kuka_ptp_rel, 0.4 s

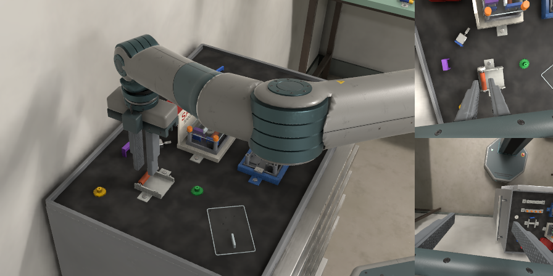R joints -42 137 78 106 -50 101 -116, 471 -224 416, 0 0 -100, 0 100 0, 128. L joints 99 57 -110 79 -83 78 -64, 652 496 48, 0 0 -100, -100 -8 0, 22. Torso joints 790. Base. Camera 121 1153 858, 38 -65 -66, -85 -53 3

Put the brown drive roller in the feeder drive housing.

L: PTP_REL {A1 -1.75, A2 -0.45, A3 -0.07, A4 -0.62, A5 -0.42, A6 -1.64, A7 -0.06}
